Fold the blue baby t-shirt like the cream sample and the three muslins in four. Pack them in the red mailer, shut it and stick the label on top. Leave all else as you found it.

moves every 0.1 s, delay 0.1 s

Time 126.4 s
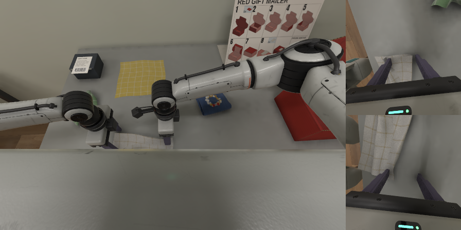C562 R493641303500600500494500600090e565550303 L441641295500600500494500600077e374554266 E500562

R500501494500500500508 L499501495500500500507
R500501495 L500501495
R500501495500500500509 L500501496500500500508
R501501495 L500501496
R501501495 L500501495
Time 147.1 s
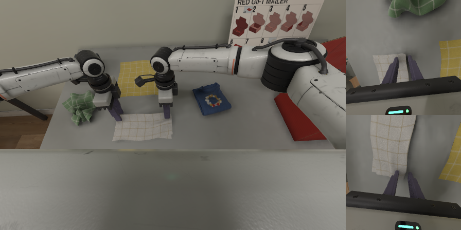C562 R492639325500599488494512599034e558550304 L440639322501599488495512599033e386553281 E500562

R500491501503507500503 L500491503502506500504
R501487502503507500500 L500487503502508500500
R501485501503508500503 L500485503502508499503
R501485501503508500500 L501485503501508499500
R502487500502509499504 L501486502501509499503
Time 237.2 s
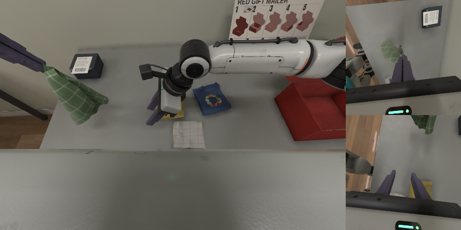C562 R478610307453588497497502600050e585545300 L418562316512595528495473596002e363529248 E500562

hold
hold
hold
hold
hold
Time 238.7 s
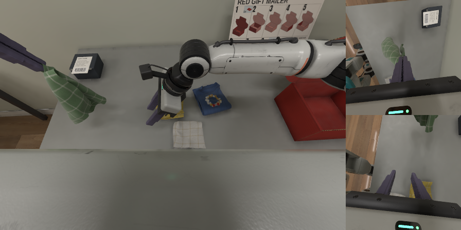C562 R478610307453588497497502600050e585545300 L418562316512595528495473596002e363529248 E500562

hold
hold
hold
hold
hold
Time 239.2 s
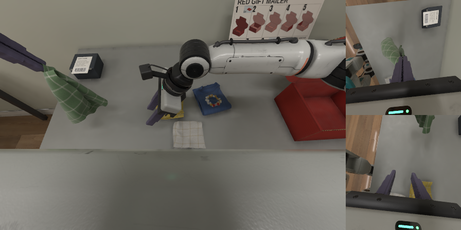C562 R478610307453588497497502600050e585545300 L418562316512595528495473596002e363529248 E500562

hold
hold
hold
hold
hold
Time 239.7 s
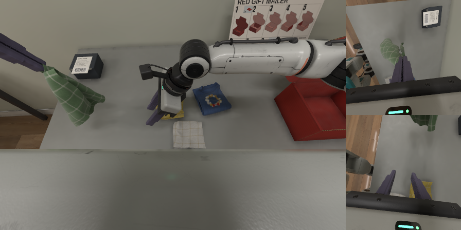C562 R478610307453588497497502600050e585545300 L418562316512595528495473596002e363529248 E500562

hold
hold
hold
hold
hold
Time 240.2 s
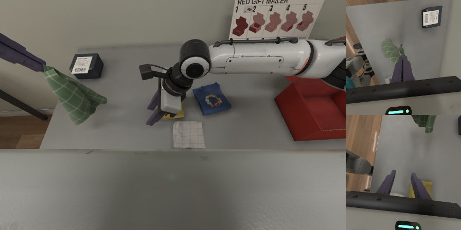C562 R478610307453588497497502600050e585545300 L418562316512595528495473596002e363529248 E500562

hold
hold
hold
hold
hold
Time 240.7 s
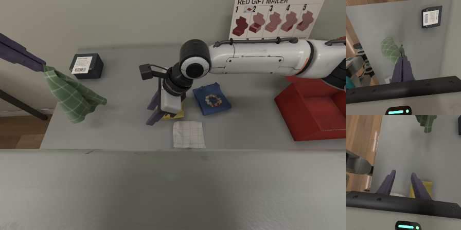C562 R478610307453588497497502600050e585545300 L418562316512595528495473596002e363529248 E500562

hold
hold
hold
hold
hold
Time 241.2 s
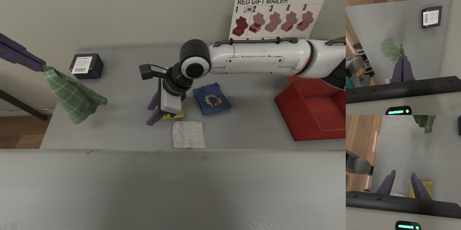C562 R478610307453588497497502600050e585545300 L418562316512595528495473596002e363529248 E500562

hold
hold
hold
hold
hold
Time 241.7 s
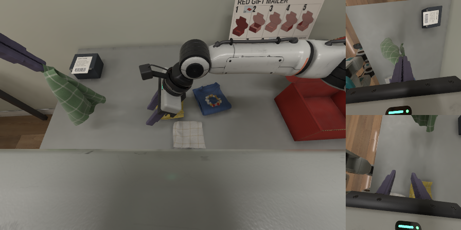C562 R478610307453588497497502600050e585545300 L418562316512595528495473596002e363529248 E500562

hold
hold
hold
hold
hold
hold
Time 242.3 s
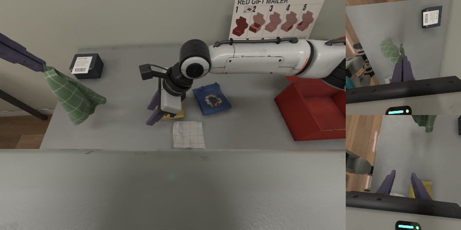C562 R478610307453588497497502600050e585545300 L418562316512595528495473596002e363529248 E500562

hold
hold
hold
hold
hold
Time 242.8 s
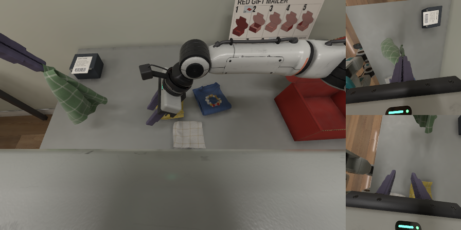C562 R478610307453588497497502600050e585545300 L418562316512595528495473596002e363529248 E500562

hold
hold
hold
hold
hold
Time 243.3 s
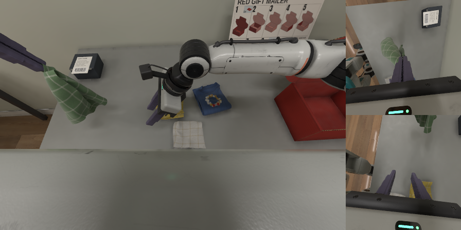C562 R478610307453588497497502600050e585545300 L418562316512595528495473596002e363529248 E500562

hold
hold
hold
hold
hold
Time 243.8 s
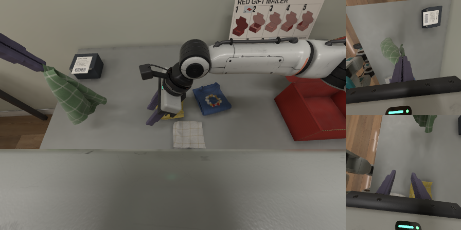C562 R478610307453588497497502600050e585545300 L418562316512595528495473596002e363529248 E500562

hold
hold
hold
hold
R496499500500500502503 L501500500500505500500
R493499500500500504500 L501500500500511500500
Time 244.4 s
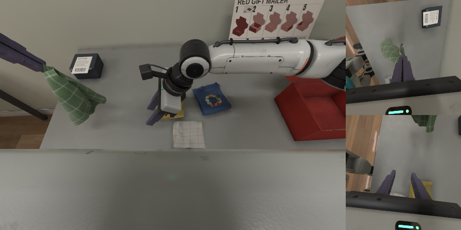C562 R478610307452588497497502600050e585546300 L418562316512595528496473596002e363529248 E500562

R491499500500500506500 L501500500500513500500
R491498500500499506500 L501500499500513500500
R491498500500499506495 L501500499500513500500
R490499500500500506494 L500500500500513500500
R490498500500500506500 L501500500500513500500
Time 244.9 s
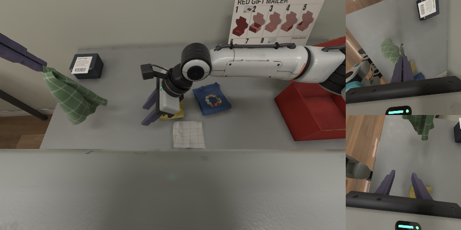C562 R474609307445583497496502600053e586549299 L419562316518595524517473595002e363529247 E500562

R491498500500500505500 L501501500500513500500
R491498500500500505500 L501501500500513500500
R491498500500500506500 L501500500500513500500
R491498500500500506500 L501499500500513500500
R491499500500500506503 L501500500500513500500
